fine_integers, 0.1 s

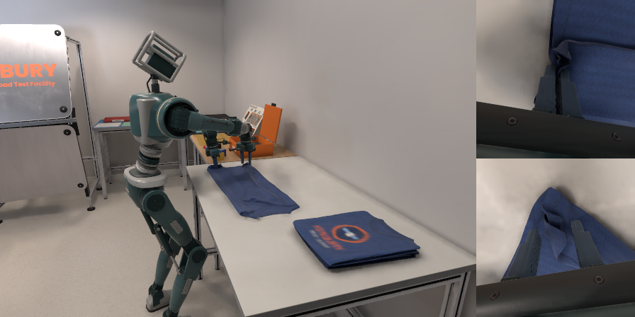R 563 23 34, 2 -1 -100, 53 -85 1, 38. L 380 73 25, 15 2 -99, -26 -96 -6, 4. Base. Camera -433 -1458 581, 51 81 -28, 84 -54 -1
56334,2251,3379,30106,8599,258,3807,37976,7343,2475,-30649,4180,-2230,369,0,0,0

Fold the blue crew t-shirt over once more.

56350,2241,2480,30210,8646,98,3807,37984,7348,2465,-30651,4196,-2228,0,-3,-11,-1
